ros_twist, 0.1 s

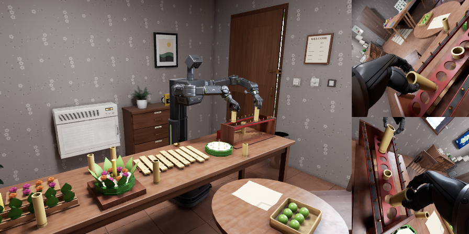R 552 -39 1055, -1 0 -100, 86 50 -1, 29, tips 13 20 104, 20 60 105, 5 62 105, -8 36 47, -18 35 43. L 628 239 1054, 0 0 -100, -88 48 0, 30, tips 13 -17 104, 19 -59 105, 5 -60 105, -8 -36 47, -18 -35 43. Base. Camera 1429 -1693 1488, -66 71 -25, 74 68 -1

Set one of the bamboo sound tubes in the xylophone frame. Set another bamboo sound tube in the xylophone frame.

right_twist: {linear: {x: 0.006, y: 0.020, z: -0.119}, angular: {x: 0.00, y: 0.00, z: 0.00}}
right_gripper: {position: 0.014}
right_thumb: {thumb_x: 0.000, thumb_y: 0.000, thumb_z: 0.000}
right_index: {index_x: 0.000, index_y: 0.000, index_z: 0.000}
right_middle: {middle_x: 0.000, middle_y: 0.000, middle_z: 0.000}
right_ring: {ring_x: 0.000, ring_y: 0.000, ring_z: 0.000}
right_little: {little_x: 0.000, little_y: 0.000, little_z: 0.000}
left_twist: {linear: {x: 0.000, y: 0.000, z: 0.000}, angular: {x: 0.00, y: 0.00, z: 0.00}}
left_gripper: {position: 0.015}
left_thumb: {thumb_x: 0.000, thumb_y: 0.000, thumb_z: 0.000}
left_index: {index_x: 0.000, index_y: 0.000, index_z: 0.000}
left_middle: {middle_x: 0.000, middle_y: 0.000, middle_z: 0.000}
left_ring: {ring_x: 0.000, ring_y: 0.000, ring_z: 0.000}
left_little: {little_x: 0.000, little_y: 0.000, little_z: 0.000}
cmd_vel: {linear: {x: 0.000, y: 0.000}, angular: {z: 0.00}}
